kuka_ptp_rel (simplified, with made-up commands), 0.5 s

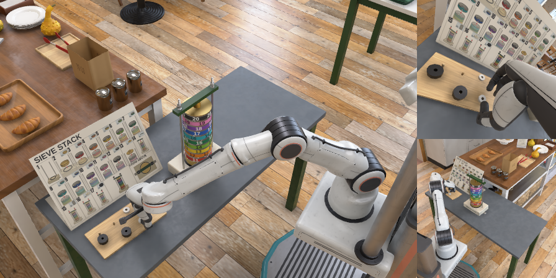R joints -44 48 73 -61 64 78, 666 423 32, 0 1 -100, 89 -45 0, 18, tips 24 39 155, 24 95 157, 9 62 105, -14 57 94, -30 56 85. Torso joints 428. Base. Camera 7 1006 1303, 38 -59 -72, -84 -54 0

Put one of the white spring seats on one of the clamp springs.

PTP_REL {A1 0.00, A2 1.57, A3 0.51, A4 -0.53, A5 -1.79, A6 2.39}
GRIP(13.8)
SET_thumb({thumb_x 0.5, thumb_y 3.1, thumb_z -1.0})
SET_index({index_x 1.1, index_y -3.4, index_z -1.0})
SET_ring({ring_x 0.0, ring_y 0.0, ring_z -1.0})
